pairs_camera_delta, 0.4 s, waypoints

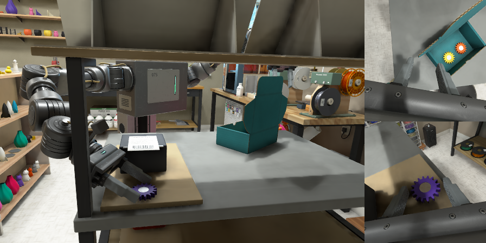R -92 143 521, 85 52 -5, -17 19 -97, 69. L 407 -151 965, -8 96 -28, -99 -5 10, 45. Base. Camera 289, 3 -97 -23

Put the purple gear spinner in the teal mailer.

R: position x=+1 y=+0 z=+0 rotation rx=+0.0 ry=+0.1 rz=+0.1 grip=-40 | L: position x=+0 y=+0 z=+0 | base forward=+0 left=+0 turn_left=+0.0
